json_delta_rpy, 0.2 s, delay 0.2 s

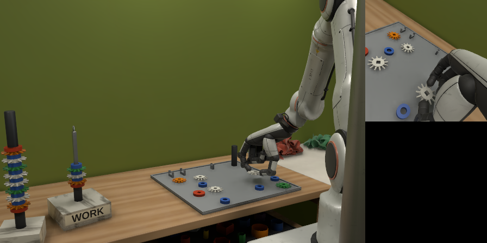R 573 -139 39, -5 20 -98, 97 23 0, 22, tips 24 37 154, 24 97 156, 9 63 95, -14 59 84, -30 58 77. Base. Camera -384 588 448, 89 -42 -19, -43 -90 -1

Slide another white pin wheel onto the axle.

{"arm": {"position": {"x": 1.9, "y": 12.2, "z": 12.0}, "rotation": {"roll": 0.1, "pitch": 0.0, "yaw": 0.2}, "grip": 0.05, "thumb": {"thumb_x": 0.0, "thumb_y": 1.1, "thumb_z": -0.7}, "middle": {"middle_x": 0.0, "middle_y": 0.0, "middle_z": -1.3}}}
